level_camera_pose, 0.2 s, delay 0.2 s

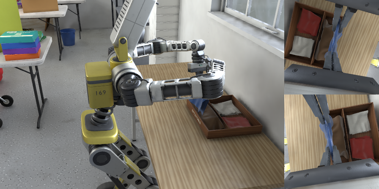R 330 678 1279, -5 92 39, 97 -4 22, 10. L 310 659 1368, 10 96 -27, -97 4 -22, 3. Base. Camera 866, 0 47 89, 100 0 0
R582669570495592539597496522010 L577665592510596473403504478003 B500500500

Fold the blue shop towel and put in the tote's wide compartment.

R598669569510590542596480520006 L594665592524594477404520480000
